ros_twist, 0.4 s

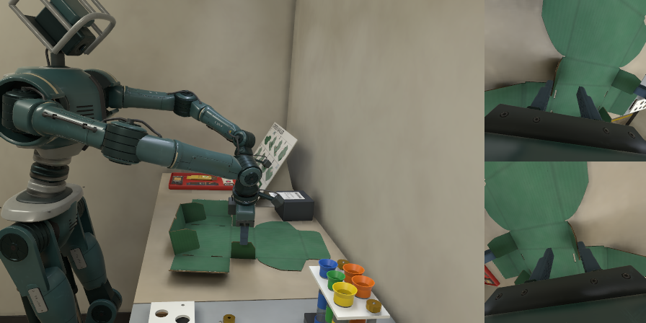R 595 -156 935, -1 33 -94, 5 -94 -33, 48. L 576 96 936, 2 -35 -94, 6 -93 35, 47. Base. Camera 617 -1209 1403, -3 97 -24, 100 5 5

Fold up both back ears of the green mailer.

right_twist: {linear: {x: -0.005, y: 0.093, z: -0.014}, angular: {x: 0.17, y: 0.01, z: 0.00}}
right_gripper: {position: 0.030}
left_twist: {linear: {x: 0.005, y: -0.094, z: -0.010}, angular: {x: -0.17, y: 0.00, z: -0.01}}
left_gripper: {position: 0.030}
cmd_vel: {linear: {x: 0.000, y: 0.000}, angular: {z: 0.000}}
